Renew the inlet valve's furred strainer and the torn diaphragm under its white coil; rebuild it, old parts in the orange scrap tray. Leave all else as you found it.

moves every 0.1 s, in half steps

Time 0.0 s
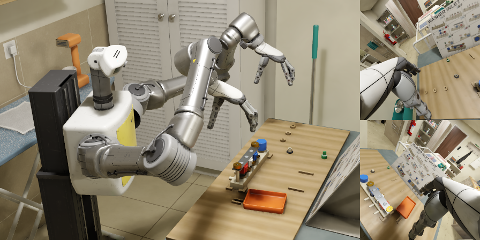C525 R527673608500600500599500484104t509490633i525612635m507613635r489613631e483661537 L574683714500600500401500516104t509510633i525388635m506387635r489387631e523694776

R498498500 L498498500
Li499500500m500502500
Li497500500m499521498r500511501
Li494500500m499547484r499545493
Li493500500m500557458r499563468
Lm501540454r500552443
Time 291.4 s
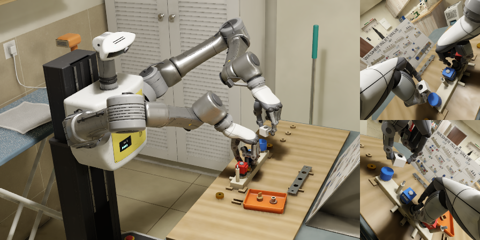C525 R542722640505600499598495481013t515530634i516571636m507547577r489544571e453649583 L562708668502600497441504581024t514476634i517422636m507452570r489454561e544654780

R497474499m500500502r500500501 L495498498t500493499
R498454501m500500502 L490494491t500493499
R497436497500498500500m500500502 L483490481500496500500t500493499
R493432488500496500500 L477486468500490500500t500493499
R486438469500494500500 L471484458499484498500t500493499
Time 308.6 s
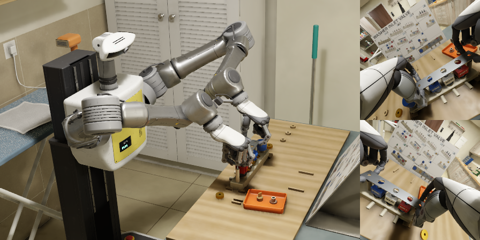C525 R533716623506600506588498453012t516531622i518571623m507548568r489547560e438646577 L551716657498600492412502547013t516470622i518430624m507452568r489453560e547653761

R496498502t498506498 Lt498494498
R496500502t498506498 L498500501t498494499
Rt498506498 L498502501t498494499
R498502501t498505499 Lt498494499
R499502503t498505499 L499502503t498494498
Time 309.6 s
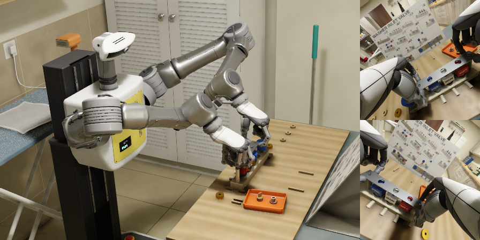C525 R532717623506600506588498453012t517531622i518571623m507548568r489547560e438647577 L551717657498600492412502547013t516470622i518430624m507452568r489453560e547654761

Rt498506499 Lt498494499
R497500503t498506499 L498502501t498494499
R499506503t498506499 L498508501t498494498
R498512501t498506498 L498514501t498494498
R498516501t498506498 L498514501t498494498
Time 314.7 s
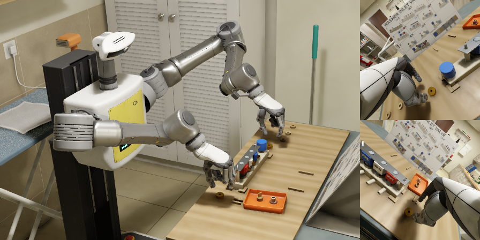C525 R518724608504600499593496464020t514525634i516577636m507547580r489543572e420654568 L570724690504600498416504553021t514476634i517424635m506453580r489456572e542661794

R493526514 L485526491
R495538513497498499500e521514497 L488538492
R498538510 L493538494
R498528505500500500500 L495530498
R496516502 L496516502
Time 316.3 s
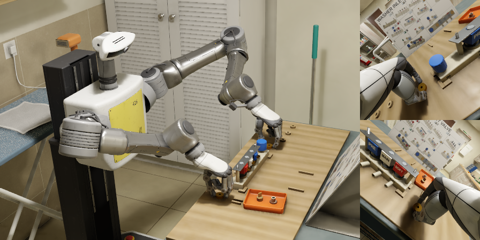C525 R517733610504600498593496464012t515530634i517569636m507547580r489543572e424657567 L567733688504600498416504553013t515470634i517429635m506453580r489456572e545666792

Rt500504500i500494500 Lt501496500i500505500
Rt500502499i500497499 Li500505500
Rt501507498i501493498m500500499r500500499 Lt500499500i500501500
Rt501511497i502490496m500500496r500500497 Lt500495498i500505498m500500499r500500498
Rt501512497i502490497 L498498501t501491497i501509497m500500496r500500497
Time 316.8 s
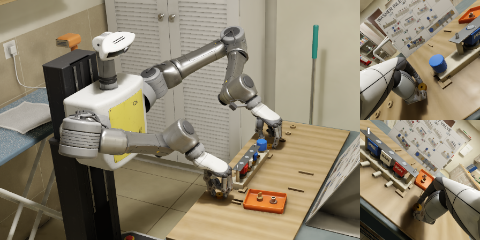C525 R517733610504600498593496464010t515531634i517566635m507547578r489543570e424657567 L568733688504600498416504553010t515468634i517432635m506453580r489456571e545666792

Rt501511497m500500497r500500497 Lt501490497i501509497r500500497
Rt501511497m500500497r500500497 Lt500490498i501509498m500500497r500500497
Rt501511497i501490497m500500497r500500497 Lt500491498m500500497r500500497
Rt501510498m500500497r500500497 Lt500491498m500500497r500500497
Rt501510498m500500497r500501497 Lt500491498m500500497r500500497
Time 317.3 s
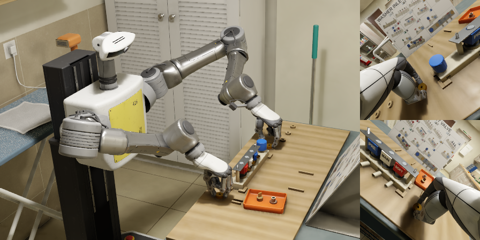C525 R517733610504600498593496464009t515532634i517567635m507547574r490543565e424657567 L568733688504600498416504553009t516468634i516432635m507453575r489456566e545666792

Lt500491497m500500497r500499497
Rt501511497m500500497r500501497 L498496501t500491497m500500497r500499497
R500490500500498500500 L497490499t500491497m500500497r500499497
R501480502500494500500t501511497m500500497r500501498 L496478495500502500500t500491498m500500497
R502470504500488500500t501510498m500501498 L492460491500504500500t500491498m500499497r500499498e494476492
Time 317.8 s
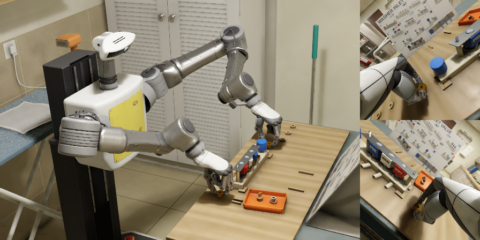C525 R518731611503600499594496467009t515532634i517567635m507547569r489545561e423657567 L567731687503600498416504554009t516468634i516432635m507453569r489455561e545665792

R502466505500482500500 L489444485500506500500t500491498e492466491
R502462505499474498500t501510497m500501499r499502499 L486430478500510500500t500491498r499498499e490462487
R502460505499468498500t501511497 L483420470500514500500t500491498
R504460505500466500500 L478416464500516500500t500491498
R504460505501466502500 L474418455500516500500t500491498
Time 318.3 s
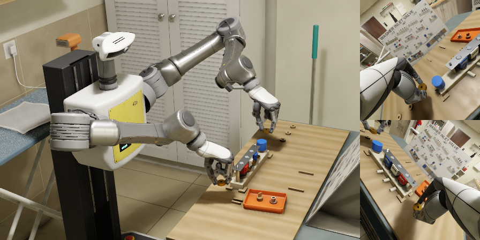C525 R519722612504600499600496492010t515532634i517567635m507549568r488547560e418653568 L563712680503600497422504563010t516468634i516432635m507452568r488453560e542655789

R505460507500466500500 L468430446500514500500t500491498
R508460508502466499500t501510498 L464442437500514500500t500491498e502464445
R508460509502466499500 L460462428500516500500t500491497e506472434
R508460509500466500500t501510497 L459486426500516500500t500491497e511486430
R509460511500464500500t501511497 L463516435500512500500t500491498e516504436
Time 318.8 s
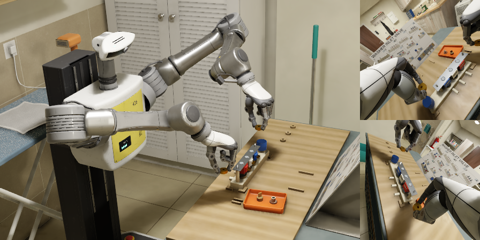C525 R521712614504600501597496522010t515532634i517567635m507549568r488547560e415648570 L554703663503600498431503573010t516468634i516432635m507452568r488453560e542648774

R512462512500464500500 L470534452498508501500t500491498e517514449
R513464514500466500500t501510498 L482538475t500491498
R516466517500466500500t501510498 L492532492t500491498
R518470521500464500500t501510497e536498508 L498518501t499491498
R521476523500464500500t501511497 Lt499491498
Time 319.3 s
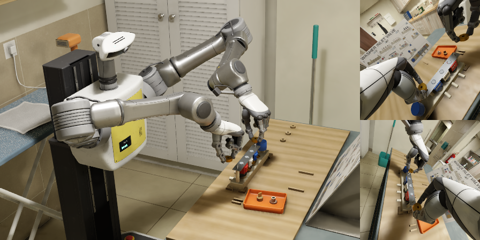C525 R526704618504600502585496552010t515532634i517567635m507549568r488547560e420646572 L551710657502600497433504574010t516468634i516432635m507452568r488453560e545651767

R525486526500464500500t501511497 Lt499491498
R525502526500466500500t501510498 Lt499491497
R523518523500470500500t501510498 Lt499491497
R519528518500478500500t501510497 Lt499491497
R511530510500488500500t501511497 Lt499491498
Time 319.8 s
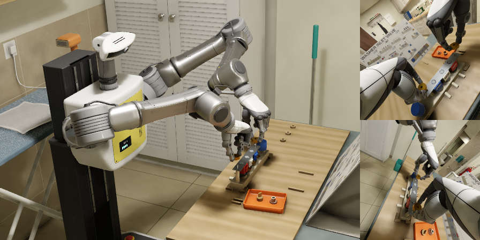C525 R532707623503600503569496572010t515532634i517567635m507549568r488547560e432651572 L551710657502600497433504574010t516468634i516432635m507452568r488453560e545651767

R504528505500494500500t501511497 Lt499491498
R499516503t501510498 Lt499491498
Rt501510498 Lt499491498
Rt501510497 Lt499491498
Rt501511497 Lt499491498
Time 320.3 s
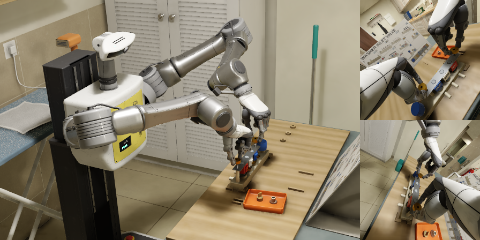C525 R532710623503600503568496573010t515532634i517567635m507549568r488547560e434653572 L551710658502600497433504574010t516468634i516432635m507452568r488453560e545651767

Rt501511497 Lt499491498i502509497
R500502500t501510498 L496502502t499491498
R503504501t501510498 L496506502t499491497
R501506502t501510497 L496508502t499490498i501508498
R499506503t501511497 L498506501t499490498
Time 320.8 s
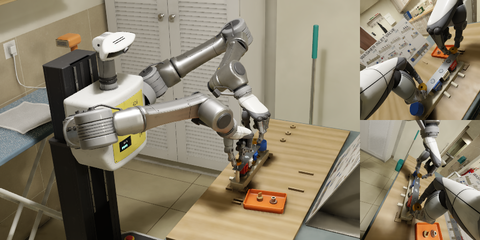C525 R533711623503600503568496573010t515532634i517567635m507549568r488547560e434653572 L551712658502600497433504574010t515468634i517433635m507452568r488453560e546652767

R498504501t501511497e503498503 L496504502t499490498
Rt501510498 Lt499491497
Rt501510498 Lt499491497
Rt501510497 Lt499491497
Rt501511497 Lt499491498i501509497
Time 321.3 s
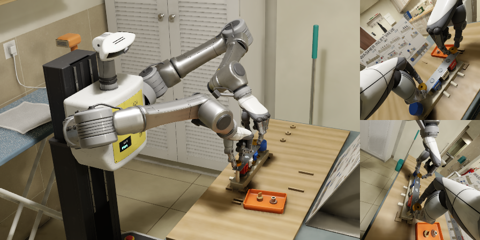C525 R533712623503600503569496573010t515532634i517567635m507549568r488547560e434653572 L551712658502600497433504574010t516468634i517432635m507452568r488453560e546652767

Rt501511497 Lt499491498
R499502503t500510498 L498500501t499491498
R499504503t500510498 L498504501t499490498
R498506501t500510497 L498506501t499490498
R498506501t501511497 L499506503t499490497
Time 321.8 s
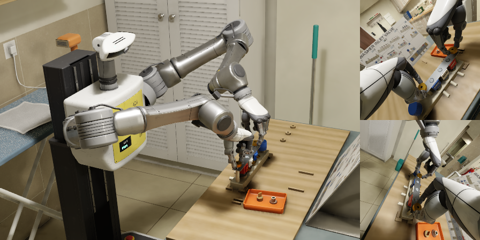C525 R533713623503600503568496573010t515532634i517567635m507549568r488547560e434653572 L551713657502600497433504574010t515468634i517433635m507452568r488453560e546653767

Rt501511497 Lt499490497
Rt500510498 Lt499491497
Rt500510498 Lt499491498
Rt500510497 Lt499491498
Rt501512497i502488497 L498498501t499490497i501511497
R496498502500502500500t501514496i502486496 L498498501502502499500t499487496i501513496
Rt501515496i502485495 Lt500487496i502513496
R498498501500504500500t501515496 L500498500499504498500t499487496
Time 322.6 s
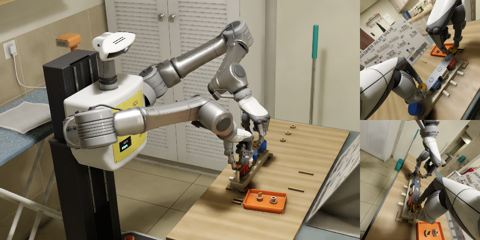C525 R533713623503600503569496572010t515532634i517567636m507549568r488547560e434653572 L551714658502600498434503575009t516467634i516432635m507452568r488453560e546653767

R499500503500506500500t501514496 L500498500499506498500t499487496i502514496
R499498503499510498500t501515496 L500498500500510500500t500486496i502513496
R498498501499514498500t501515496 L500498500500512500500t500486496
R498498501500522500500t501515496 L501498502498520501500t499486496
R498500501500530500500t501515496 L499498503498532501500t499486496
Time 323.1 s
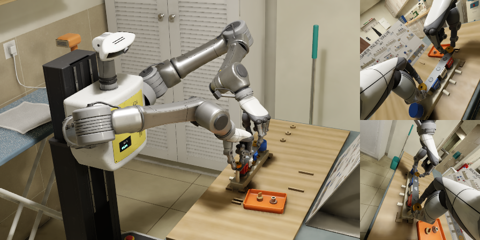C525 R533714623503600503577496564010t515532634i517566635m507549568r488547560e433651572 L551714657502600497442504581010t516468634i517433635m507452568r488453560e547654769

R498500501500546500500t501515496 L498498501500546500500t499486496e500506520
R498498501500560500500t501515496 L498498501500560500500t499486496
R498498501499570498500t501515496 L498498501500572500500t499486496
R498500501499576498500t501515496 L501498502498576501500t499486496
R498500501499582498500t501515496 L501498502500580500500t499486496
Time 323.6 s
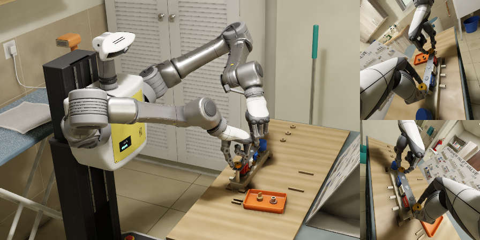C525 R533714623504600501599496517010t515532634i517566635m507549568r488547560e430641577 L551714657501600497492503600009t516468634i517433635m507452568r488453560e547657773

R498500501499584498500t501515496e535482524 L500498500500582500500t499486496
R498498501499584498500t501514496 L498498501500584500500t499486496
R498498501498584501500t501514496 L498498501499586503500t499486496
R498500501498584501500t501515496e567466558 L498500501501586502500t499486496
R498498501498584501500t500515496 L498498501501584502500t499486496
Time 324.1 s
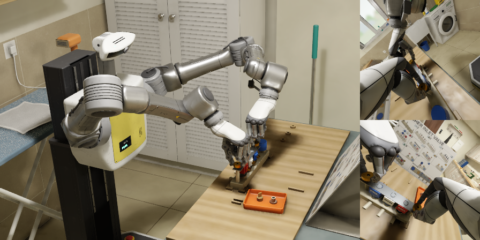C525 R533714623504600498584496446010t515532634i517566635m507549568r488547560e440635586 L551714657498600496561504579009t516467634i517433635m507452568r488453560e553669762

R498498501498586501500t500515496 L498498501503584501500t499486496e509534406
R498500501499584503500t500515496 L498500501503584501500t499486496
R498498501499574503500t500515496e562482571 L498498501502574499500t499487496
R496498502498564501500t500515496 L498498501502564499500t499487496
R497498503498546501500t500515496 L496498502504546498500t499486496
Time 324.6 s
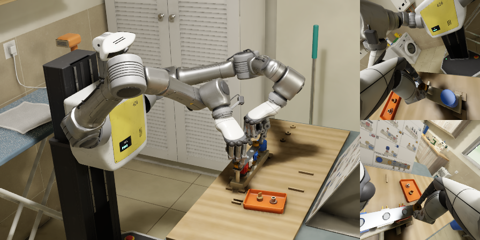C525 R533713623502600497531496405010t515531634i517566635m507549568r488547560e454629602 L551714657496600497597505523009t516467634i517432635m507452568r488453560e554676743

R497500503499530503500t500515496 L496498500504530498500t500487496
R499498503499514503500t500515496 L496498502504514498500t499487496e495496474
Rt500515496i502486496 Lt499487496
R498498501t500515496 L498498501t500486496
Rt500515496 Lt500486496
